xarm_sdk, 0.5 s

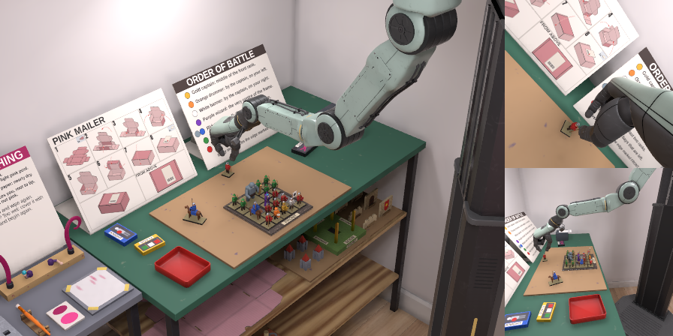R 562 -486 89, -5 -21 -98, 85 -52 7, 9, tips 20 36 148, 21 76 150, 8 53 89, -14 49 79. Base. Camera 287 1518 1370, 8 -83 -55, -100 -9 -1
arm.set_servo_cartesian([562.5, -486.0, 88.9, 175.7, 11.9, 57.8])
arm.set_gripper_position(65)
arm.move_thumb(19.8, 36.4, 148.2)
arm.move_index(21.0, 76.3, 149.9)
arm.move_middle(8.1, 52.5, 89.1)
arm.move_ring(-13.9, 48.6, 79.5)
base.move(0.0, 0.0, 0.0)

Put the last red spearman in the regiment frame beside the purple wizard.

arm.set_servo_cartesian([563.0, -486.5, 61.1, 175.7, 11.8, 57.7])
arm.set_gripper_position(67)
arm.move_thumb(20.1, 36.9, 148.2)
arm.move_index(21.1, 75.4, 149.8)
arm.move_middle(8.1, 52.7, 89.0)
arm.move_ring(-13.9, 48.0, 78.8)
base.move(-0.1, 0.0, 0.0)
